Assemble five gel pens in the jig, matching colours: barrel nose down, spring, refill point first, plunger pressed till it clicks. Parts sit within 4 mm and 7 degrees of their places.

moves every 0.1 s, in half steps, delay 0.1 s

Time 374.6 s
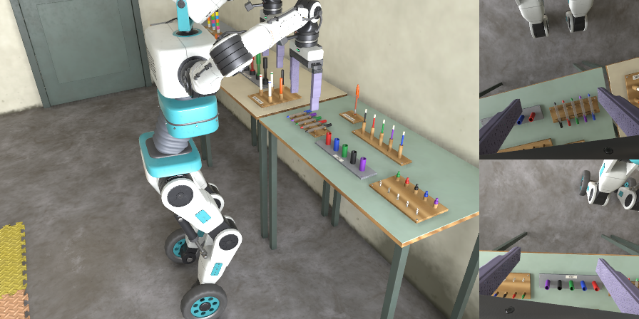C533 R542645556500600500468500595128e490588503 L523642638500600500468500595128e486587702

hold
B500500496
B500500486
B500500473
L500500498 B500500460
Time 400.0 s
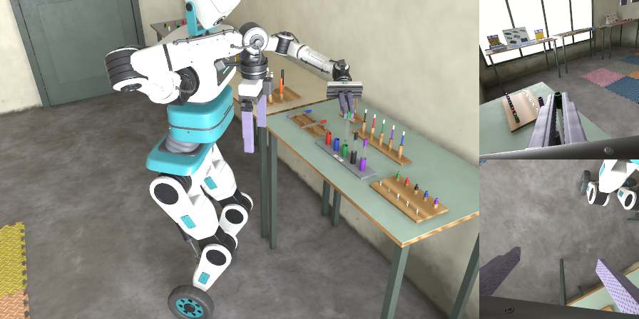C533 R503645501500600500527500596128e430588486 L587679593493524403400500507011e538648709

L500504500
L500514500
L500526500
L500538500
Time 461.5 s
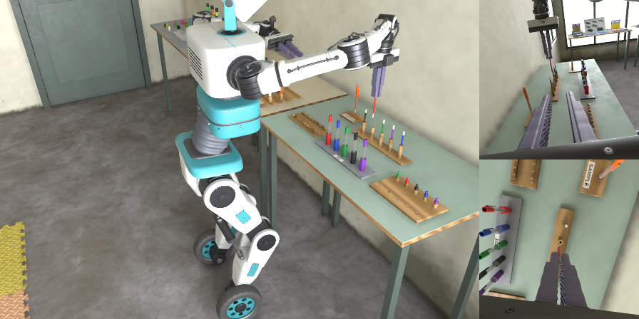C533 R614668623501600501588499548005e577607559 L557664708551524417415500448026e449634751

R404448487
R390468486e483470448
R386482486
R390492486
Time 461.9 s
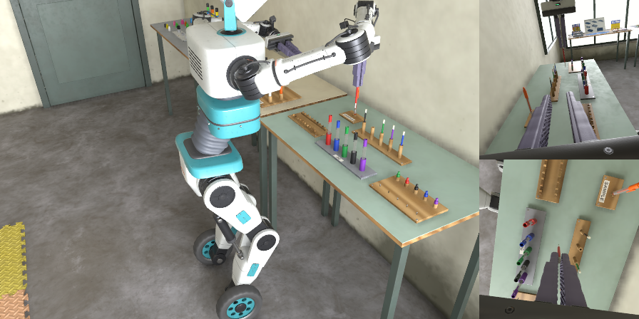C533 R594662620501600500588499548005e574601548 L556664708551524417415500448026e449634751

R402496485
R424500489
R450502495
R476502498
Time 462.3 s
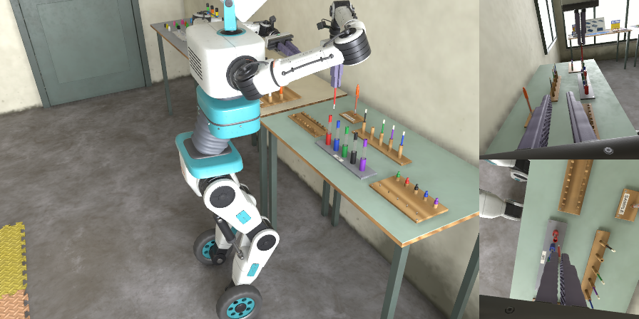C533 R577661618501600500588499548005e572599543 L557664708551524417415500448026e449634751

hold
hold
R500502500
hold
R502510500
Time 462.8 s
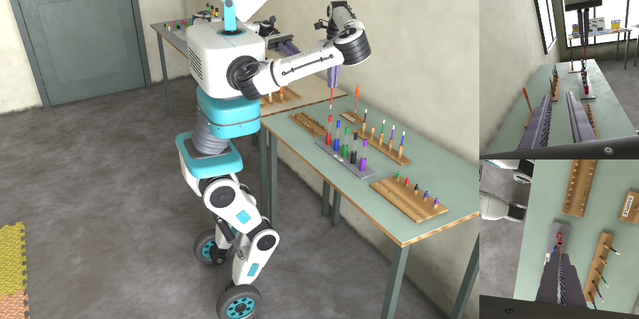C533 R576661618500600500588500548005e572599543 L557664708551524417415500448026e449634751

R504522502500500498500
R502532502e502506498
R500538500
R502546500
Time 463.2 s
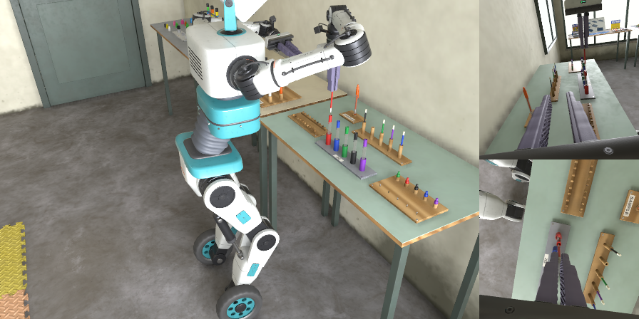C533 R577666618501600500588499548005e573601543 L557664708551524417415500448026e449634751

R500556500
R500562500
R500564500
R498558500
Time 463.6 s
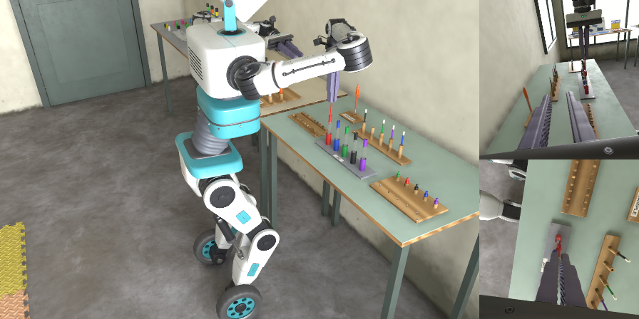C533 R577681618501600500588499548005e575607543 L557664708551524417415500448026e449634751

R498548500
R498536500e504510502
R500522500e502504502
R500510502e500500500
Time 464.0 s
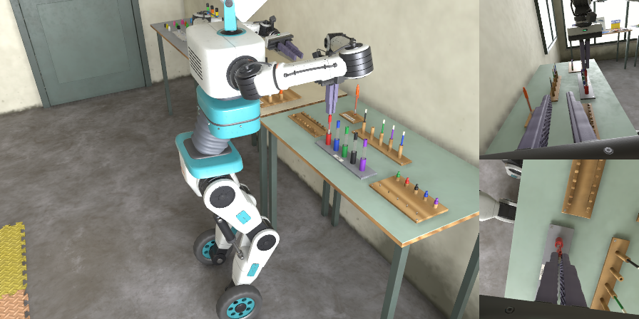C533 R576688618501600500588499548005e576610543 L557664708551524417415500448026e449633751

hold
hold
hold
R502500500500500500515
hold
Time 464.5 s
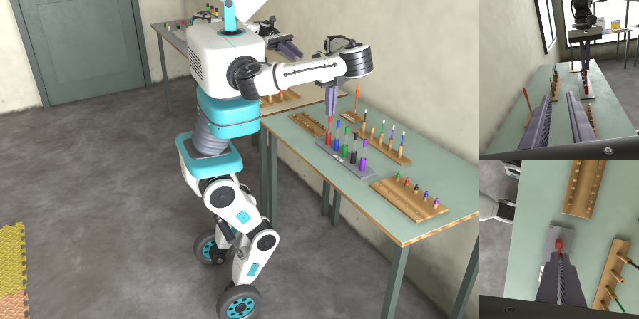C533 R576689618501600500588499548005e576610544 L557664708551524417415500448026e449634751

R500500500
hold
R500496498
R510482494
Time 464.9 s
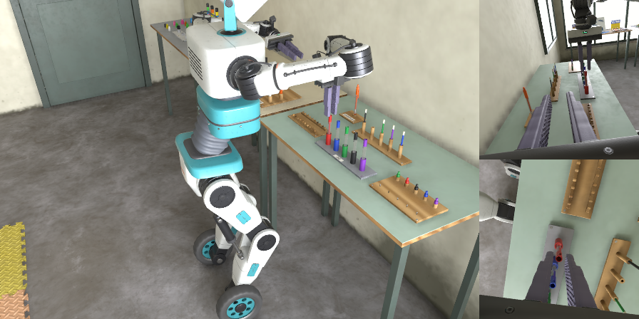C533 R576689618501600500588499548020e576610543 L557664708551524417415500448026e449634751

R528468488
R562470471
R595480453
R615492442
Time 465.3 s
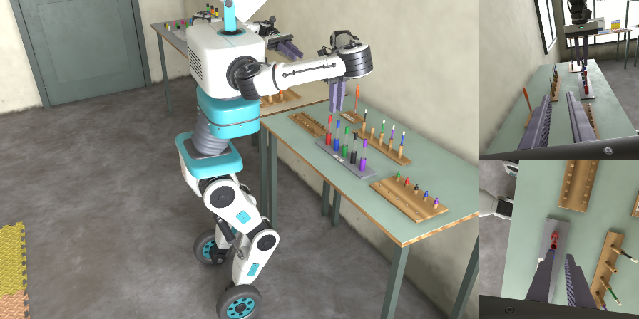C533 R586684613501600500588499548020e574610538 L556664708551524417415500448026e449634751

R621498440
R621502442e500510492
R619502442e506510508
R621506442498500500500e508512520
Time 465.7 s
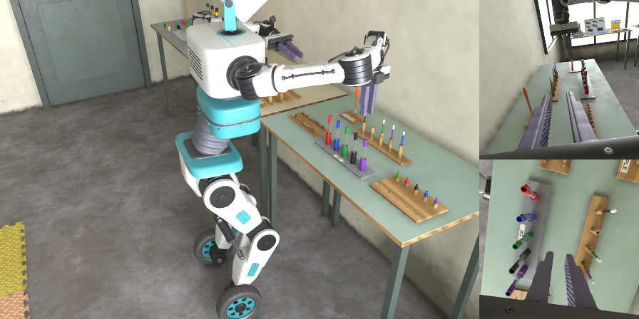C533 R613683600500600501588500548020e574613536 L557664708551524417415500448026e449634751

R615516444e514516534
R591538457
R564558471
R534558486
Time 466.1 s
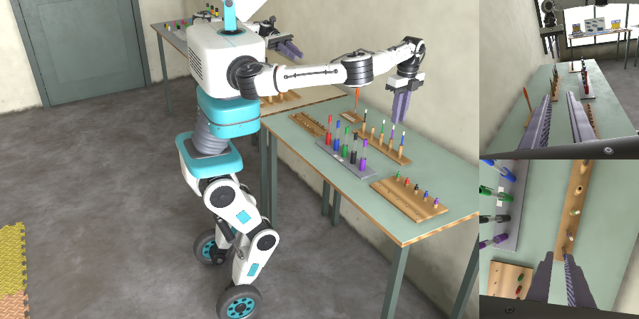C533 R634689590499600500588501548020e577619543 L557664708551524417415500448026e449634751

R512544496
R502524502
hold
hold
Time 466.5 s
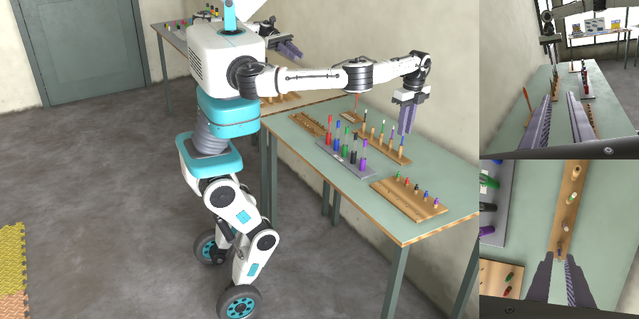C533 R637697588500600500588500548020e578622543 L557664708551524417415500448026e449634751

hold
R500500500500500500486
hold
hold
hold
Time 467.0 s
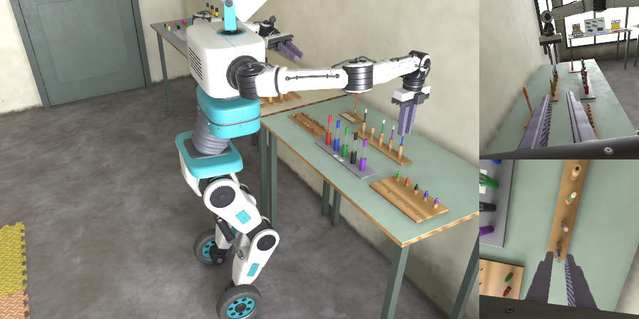C533 R637697589500600500588500548005e578622543 L557664708551524417415500448026e449634751

hold
hold
R500496500
R500472500
R500442500
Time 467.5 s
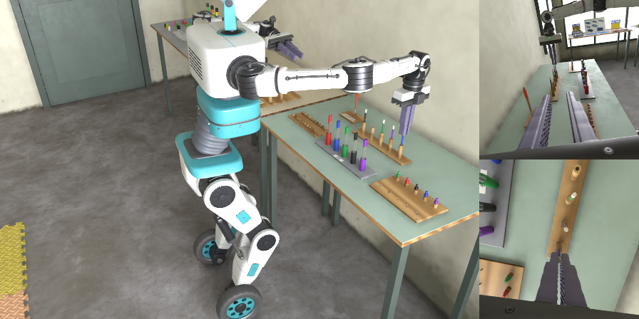C533 R637694589500600500588500548005e578621543 L557664708551524417415500448026e449634751

R500408500
R494386502e490448504
R464392512e484444488
R428412523e480454470
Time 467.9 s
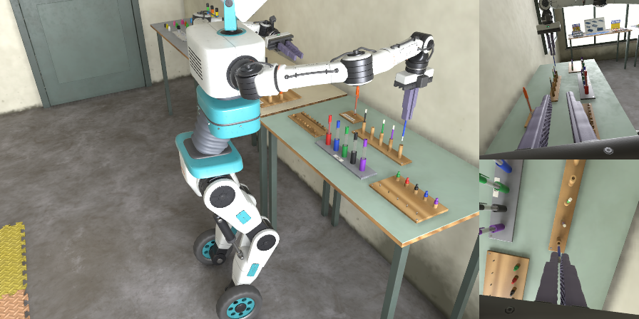C533 R636675589500600500588500548005e576610542 L557664708551524417415500448026e449633751

R400438529e475466456
R382460536e477474458
R375478540e480480464
R371488542e484484474
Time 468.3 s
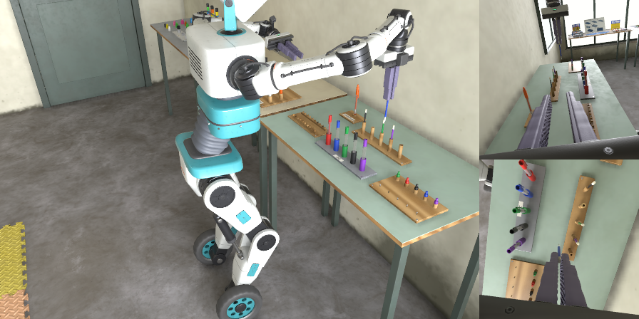C533 R614662596501600500588499548005e571604533 L557664708551524417415500448026e449634751

R375494540e488486484
R385496538e492486494
R408500529e496490500
R438502519e498492502
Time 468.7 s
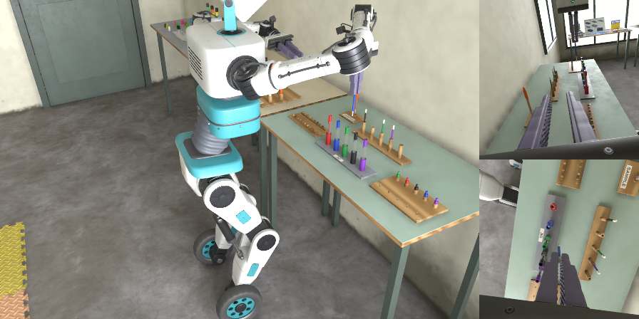C533 R588661604501600499588499548005e569601532 L557664708551524417415500448026e450634751

R470502510
hold
R498502502
hold
